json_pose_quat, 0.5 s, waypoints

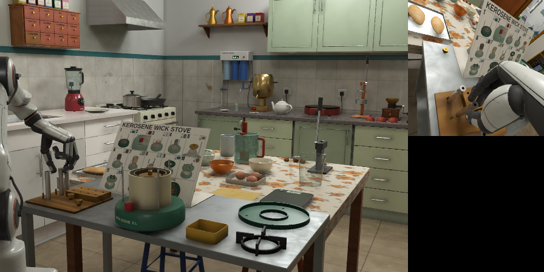R 672 91 114, 1 0 -100, 40 -92 0, 18, tips 22 46 176, 34 86 178, 9 86 178, -14 57 93, -30 56 85. Base. Camera -844 -562 483, 99 8 -15, 8 -100 1
{"arm": {"position": [0.672, 0.091, 0.114], "rotation": [0.000, -0.979, -0.203, -0.005], "gripper": 0.018, "thumb": [0.022, 0.046, 0.176], "index": [0.034, 0.086, 0.178], "middle": [0.009, 0.086, 0.178], "ring": [-0.014, 0.057, 0.093], "little": [-0.030, 0.056, 0.085]}, "base": [0.000, 0.000, 0.000]}

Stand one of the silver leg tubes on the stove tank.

{"arm": {"position": [0.672, 0.092, 0.115], "gripper": 0.010, "thumb": [0.021, 0.047, 0.176], "index": [0.034, 0.080, 0.178], "middle": [0.009, 0.079, 0.178], "ring": [-0.014, 0.057, 0.094]}}
